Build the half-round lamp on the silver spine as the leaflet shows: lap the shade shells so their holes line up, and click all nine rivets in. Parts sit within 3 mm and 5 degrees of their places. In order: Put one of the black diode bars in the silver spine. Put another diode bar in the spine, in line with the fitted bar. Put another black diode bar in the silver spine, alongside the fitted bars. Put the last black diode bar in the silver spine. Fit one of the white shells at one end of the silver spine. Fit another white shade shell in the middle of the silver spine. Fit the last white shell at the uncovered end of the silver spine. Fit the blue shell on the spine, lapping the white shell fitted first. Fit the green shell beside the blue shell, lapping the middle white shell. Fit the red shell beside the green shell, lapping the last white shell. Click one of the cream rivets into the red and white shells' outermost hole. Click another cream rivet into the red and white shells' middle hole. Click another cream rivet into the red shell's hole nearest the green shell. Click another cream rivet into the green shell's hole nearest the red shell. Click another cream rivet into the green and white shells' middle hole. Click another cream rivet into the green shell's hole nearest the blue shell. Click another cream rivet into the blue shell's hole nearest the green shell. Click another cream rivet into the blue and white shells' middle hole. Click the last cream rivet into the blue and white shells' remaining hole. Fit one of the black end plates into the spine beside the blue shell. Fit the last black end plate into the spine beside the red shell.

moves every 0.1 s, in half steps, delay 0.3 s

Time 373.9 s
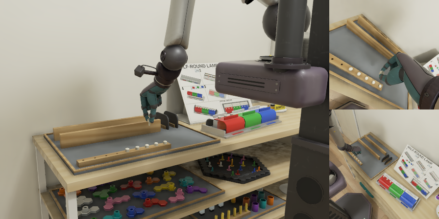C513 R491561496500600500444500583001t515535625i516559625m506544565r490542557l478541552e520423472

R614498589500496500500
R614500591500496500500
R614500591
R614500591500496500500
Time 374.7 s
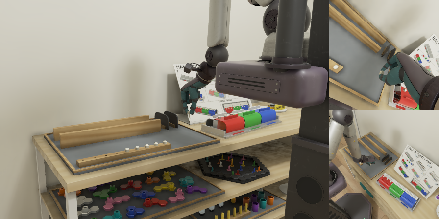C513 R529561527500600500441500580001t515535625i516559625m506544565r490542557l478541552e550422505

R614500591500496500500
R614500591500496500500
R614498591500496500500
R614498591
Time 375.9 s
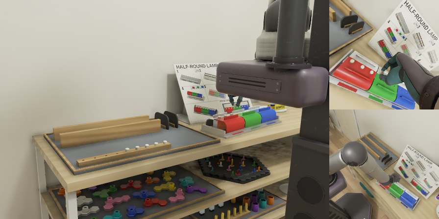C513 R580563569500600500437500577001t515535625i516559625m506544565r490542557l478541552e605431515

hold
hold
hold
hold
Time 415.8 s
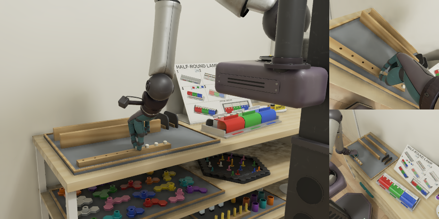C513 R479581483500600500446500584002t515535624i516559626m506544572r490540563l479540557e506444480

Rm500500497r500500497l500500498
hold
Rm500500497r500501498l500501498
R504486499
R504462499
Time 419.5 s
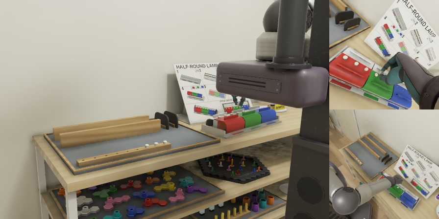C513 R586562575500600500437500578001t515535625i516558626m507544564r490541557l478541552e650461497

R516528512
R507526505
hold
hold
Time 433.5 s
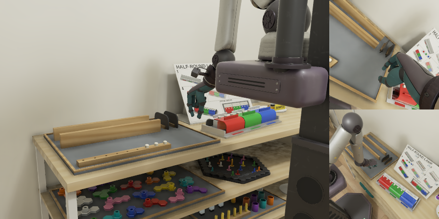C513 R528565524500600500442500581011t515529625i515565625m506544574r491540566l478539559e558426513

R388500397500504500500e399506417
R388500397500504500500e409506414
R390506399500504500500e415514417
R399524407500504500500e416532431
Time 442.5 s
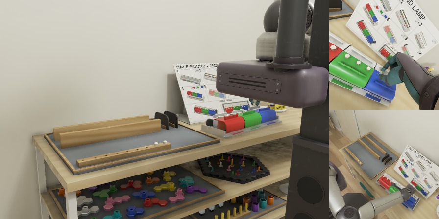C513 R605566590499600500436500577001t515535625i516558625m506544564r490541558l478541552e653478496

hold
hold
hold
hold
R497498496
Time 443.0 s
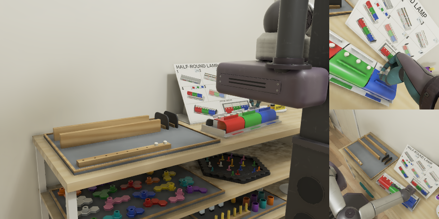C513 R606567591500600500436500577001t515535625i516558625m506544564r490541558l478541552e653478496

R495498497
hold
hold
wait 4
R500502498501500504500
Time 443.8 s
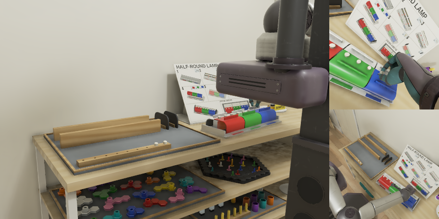C513 R605567590500600500436500577001t515535625i516558625m506544564r490541558l478541552e653478496

R500508498503500506500
R502512498
R500514498
R500516498
R500516498
R500512498
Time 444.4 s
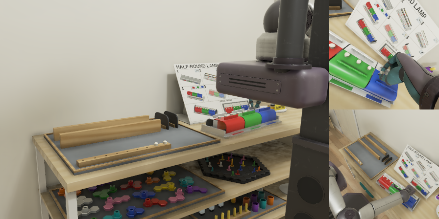C513 R605569590498600501436498577001t515535625i516558625m506544564r490541558l478541552e654481495

hold
hold
hold
hold
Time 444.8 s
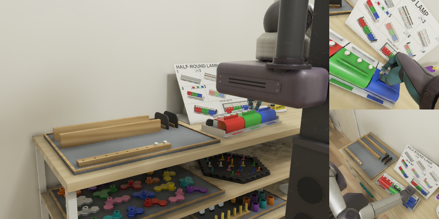C513 R605571590498600501436498577001t515535625i516558625m506544564r490541558l478541552e654482496

Rt501505499i501496499
Rt500499500i500499500
R500500498t500498500i500502500
Rt500496500i499504500
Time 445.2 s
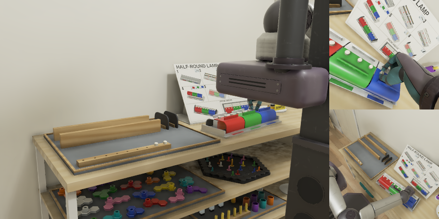C513 R605571590498600501436498577002t515535625i516558625m506544564r490541558l478541552e654483496

hold
hold
hold
Rt500498500
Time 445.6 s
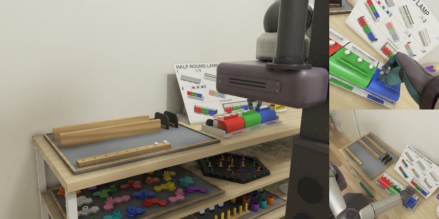C513 R605571590498600501436498577007t515532625i515562626m506544564r490541558l478541552e654483496

hold
R500498498
R500496498
Rt500499500
R500494498
R498490498500500498500
R498486498t500501500
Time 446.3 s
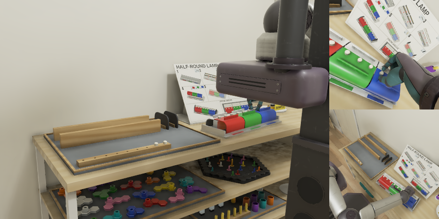C513 R605571590498600501436498577009t515530625i515563626m506544564r490541558l478541552e654483496

R498482498497500496500t500501500m500500501
R498484498m500499505r500498503l500499503
Rm500499504
R497496496500500498500r500499506l500500503
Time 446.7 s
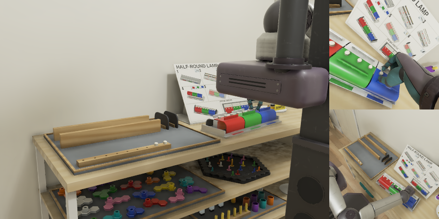C513 R605570590498600501436498577009t515530625i515563626m506544564r490541558l478541552e654481496

Rm500499504l501499504
R500498498l501498503
Rr500500502l501499503
Rm500500502r500500502
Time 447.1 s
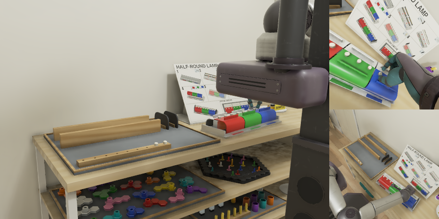C513 R605569590500600500436500577008t515531625i515563626m507543568r490540561l478541555e653479496

Rt500506500i501493500m500501503
Rl500500501
Rt500506500i501493500
Rt500506500i501493500
Rt500505499i501494499
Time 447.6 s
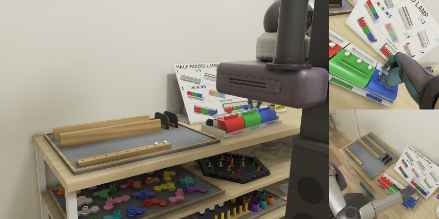C513 R605569590500600500436500577003t515533625i516560626m507543573r490540566l479539559e653479497

Rt500506499
R500502498i501495498
R499508496t500505499i500495499m500500498r500501498l501500498
R501514496m500500497r500500497
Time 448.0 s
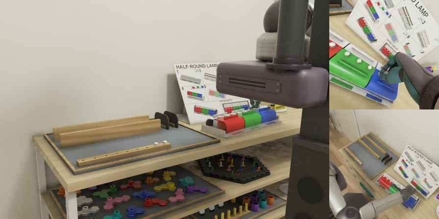C513 R605569590500600500436500577000t515540625i517552626m507543574r490540566l478539560e653479497

R501518494m500500497l501500497
R503522493t501509497i502490497m500500497r500500497
R505528491t502514495i503486495m500500497r500500497l500500498
R505530491m500500497r500500497l500500498
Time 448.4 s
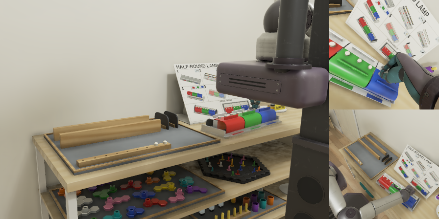C513 R605569590500600500436500577000t515540625i517552626m507543572r490540564l479539558e653479497

Rt501514495m500500497r500500497l500501498
Rm500500497r500501497l501501498
Rm500500497l500501498
Rm500500497r500501498l500501498
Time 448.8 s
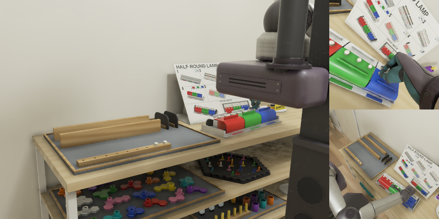C513 R606570591500600502436498577000t516541624i520551626m507543568r490540561l479539555e653480496

Rm500501498r500501498l500501498
Rm500501498
R500522490t500511496i499488495m500501500
R497512492t500503498i498496498m500499504r500500503l500500501
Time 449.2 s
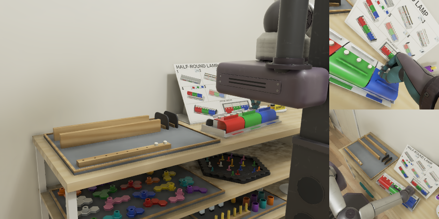C513 R606570591500600502437498577000t516541624i520550626m507543565r490541558l478541553e653480496

R497504494t499493500i497506500m500498508r499501505l501498506
R497498496t500490500i498511500m500499508r500499507l500498504
R498496498i498513500m500500506
Ri497513500m500501504r500500502l500500502
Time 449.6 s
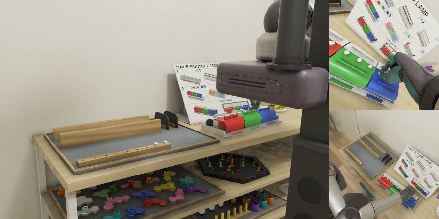C513 R605570590500600501436499577000t515540624i518552626m507543568r490541560l479541553e653480496

R498500500i498506500r500500502
R498504498i499500500r500500502
R498508498i500497500l500500502
R500510498e503516495
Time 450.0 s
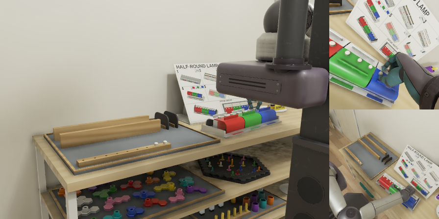C513 R605570590500600500436500577008t515531624i515565625m507543574r490541564l478540557e653479497

R500508498e503514495
Rl501499501e502508498
hold
hold
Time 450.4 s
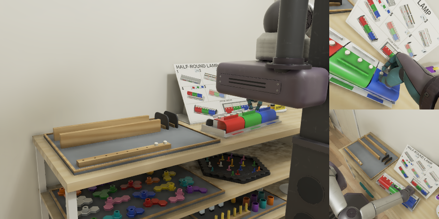C513 R605571590500600500436500577007t515531624i515563625m507543574r490540566l478540559e653480497

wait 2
Rt500504500i501496500
hold
Rt500504500
Rt499500500i500496500
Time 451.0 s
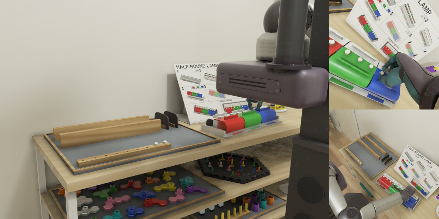C513 R605572590500600500436500577007t515531624i515562625m507543574r490540566l479539560e653481497

Rt500503499i500497499m500500499r500500499l500500499
Rt500504499i500497499m500500497r500500497l500500498
Rt500506499i500496499l500500497
R500498498m500500497r500500497
R500496498m500500497r500501498l500501498
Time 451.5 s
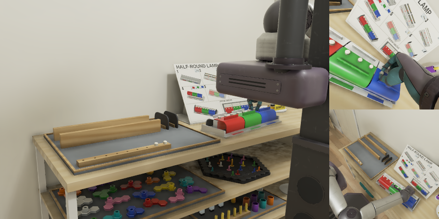C513 R605572590500600500436500577002t515534624i516559625m507543574r490540566l479539559e653481497

Rr500501498
R500496498i501495498m500500498l500501499
hold
hold
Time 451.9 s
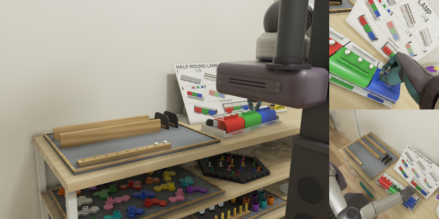C513 R605571590500600500436500577002t515535625i516559626m507544570r490541562l479539556e653481497

Rt500502499i500498499
Rt500499500i500500501
Rt500498500i500502500
Rt500496500i499504500
R498500498t500494500i499506499m500500502r500500501l500500501
Rt500496500i499504500r500500502l500500502
Ri500502500r500499503l500499503
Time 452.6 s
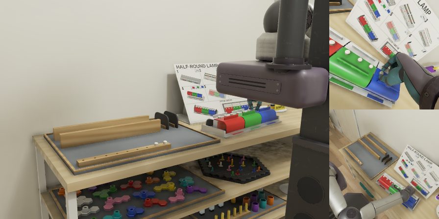C513 R605571590500600500436500577005t515533625i516561626m507544569r490541561l479540556e653481497

Rm499500502r500499503
Rm499500502r500500502
R500498498m500500502r500500502l501500501
R500496498m500500502
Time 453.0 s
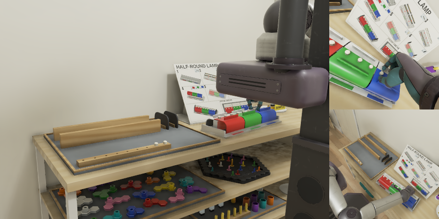C513 R605571590500600500436500577010t515529625i515565625m506544571r490540565l478539558e653481497

R500494498m500500502
R500484498
R497464496
R481458481
R452464455
R424480432500502500500e488420500
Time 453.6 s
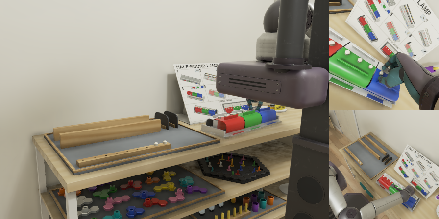C513 R605571590500600500436500577010t515529625i515565625m506543574r490540566l479539559e653480497

R405490414500504500500e470400513
R396496408e441376534
R393500404e394348560
R393502402498502502500
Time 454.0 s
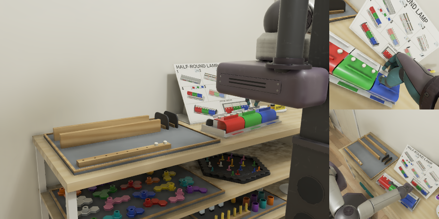C513 R597565584500600500437500577011t515529625i515565625m506543574r490540566l479539559e651467497

R397500404498504502500
R402494409
R404492410502506500500
R402492409
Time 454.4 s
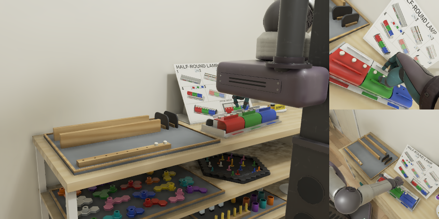C513 R582566571500600500437500578011t515529625i515565625m506543574r490540566l479539559e638448505

R399494407502506498500
R397496406
R397498404500504498500
R395500404
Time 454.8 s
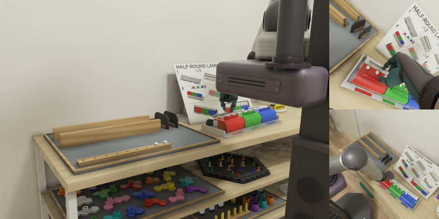C513 R563565554499600500439500580011t515529625i515565625m506543574r490540566l479539559e597429516

R395500402500504500500
R397500402
R397500402500504500500
R395500402
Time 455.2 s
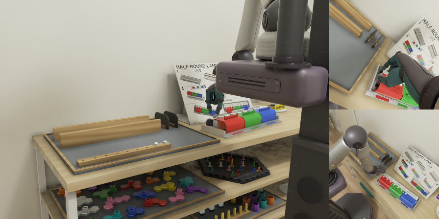C513 R546565539500600500441500581011t515529625i515565625m506543574r490540566l479539559e575426517

R395500402500504498500
R395500402
R394500400500504500500
R394500400500504500500e394508434
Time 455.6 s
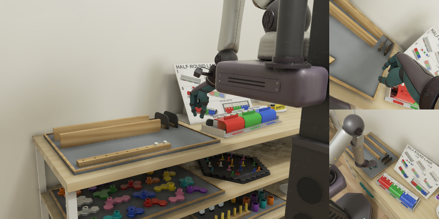C513 R528565524500600500443500582011t515529625i515565625m506543574r490540566l479539559e554427512

R395500402500504500500
R399506405500504500500
R407524414
R423544428
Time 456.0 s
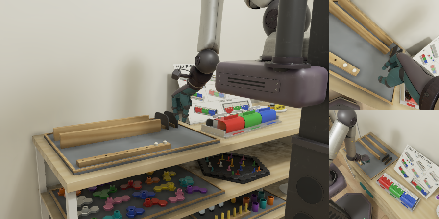C513 R511565508500600500444500583011t515529625i515565625m506543574r490540566l479539559e535428502

R449562452500502500500
R473562472
R492544487
hold
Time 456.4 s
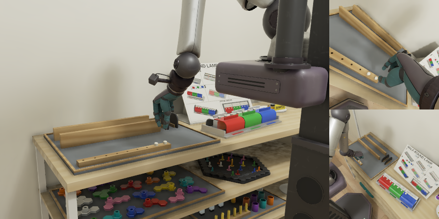C513 R497568496500600500446500584011t515529625i515565625m506543574r490540566l479539559e524432495

R502508498
hold
hold
hold
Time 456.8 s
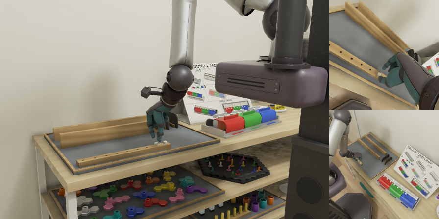C513 R494576493501600500446500584011t515529625i515565625m506543574r490540566l479539559e517441495

hold
hold
R504498501
hold
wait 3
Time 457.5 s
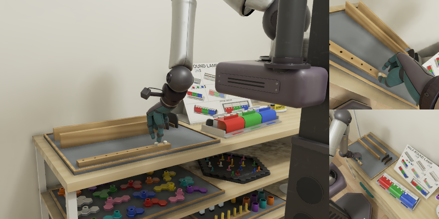C513 R494577493500600500446500584011t515529625i515565625m506543574r490540566l479539559e517441495

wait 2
R502508500
R502518498
R502524498
R504524499
R504518499
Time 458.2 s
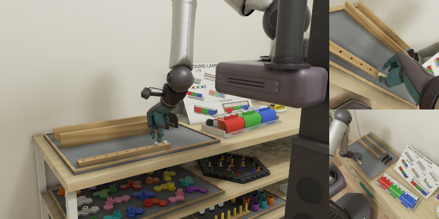C513 R494577493500600500446500584011t515529625i515565625m506543574r490540566l479539559e516442496

hold
hold
hold
hold
